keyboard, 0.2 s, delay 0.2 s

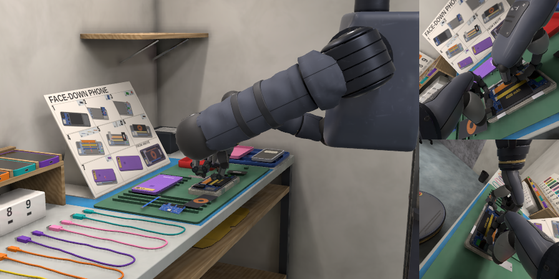R 37 407 1497, -3 100 -6, -41 -7 -91, 0, tips 17 40 106, 19 51 107, 7 44 68, -10 42 60, -22 40 55. L -4 401 1406, -7 100 3, 91 8 -41, 5, tips 17 -33 106, 18 -61 108, 7 -44 74, -10 -40 66, -22 -39 59. Base. Camera 1291, 0 20 98, 100 0 0

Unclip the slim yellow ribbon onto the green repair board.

-
